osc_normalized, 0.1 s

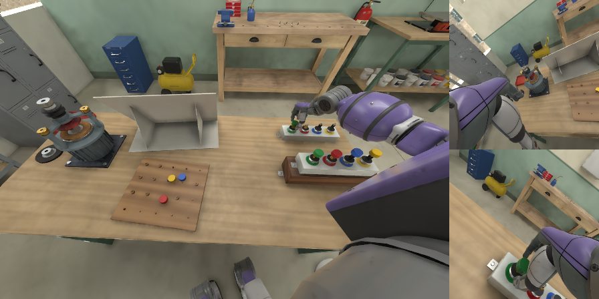R 482 -535 87, 0 0 -100, 94 -35 0, 25, tips 15 20 124, 15 75 126, 6 44 74, -10 40 66. L 339 383 429, 0 0 -100, -100 0 0, 96, tips 15 12 123, 21 -106 124, 4 -106 125, -12 -107 122. Base. Head -24 53. Camera 146 -30 567, 55 -25 -80, -41 -91 0

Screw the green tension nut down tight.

[0.000, 0.000, 0.000, 0.000, 0.004, 0.177, 0.48, 0.000, 0.000, 0.000, 0.000, 0.000, 0.000, 0.000, 0.000, 0.000, 0.000, 0.000, 0.000, 0.000, 0.000, 0.000, 0.000, 0.000, 0.000, -1.00, 0.000, 0.000, 0.000, 0.000, 0.000, 0.000, 0.000, 0.000, 0.000, 0.000, 0.000, 0.000, 0.000, 0.000, 0.000, 0.000, 0.000]
